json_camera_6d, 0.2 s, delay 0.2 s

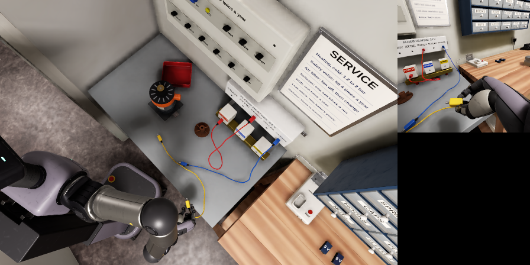R -40 283 986, 7 -63 77, 100 8 -2, 1, tips 6 30 104, 14 50 106, 6 37 53, -8 36 48. Base. Camera 1154, 1 -27 -96
{"arm": {"position": [-0.040, 0.283, 0.986], "rotation": [0.050, -0.769, -0.637, 0.996, 0.083, -0.022], "gripper": 0.001, "thumb": [0.006, 0.030, 0.104], "index": [0.014, 0.050, 0.106], "middle": [0.006, 0.037, 0.053], "ring": [-0.008, 0.036, 0.048]}, "base": [0.000, 0.000, 0.000]}

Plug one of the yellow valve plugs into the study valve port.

{"arm": {"position": [0.050, 0.222, 1.030], "rotation": [0.268, -0.730, -0.628, 0.896, 0.428, -0.115], "gripper": 0.000, "thumb": [0.010, 0.048, 0.097], "index": [0.016, 0.032, 0.099], "middle": [0.006, 0.037, 0.052], "ring": [-0.008, 0.036, 0.047]}, "base": [0.000, 0.000, 0.001]}
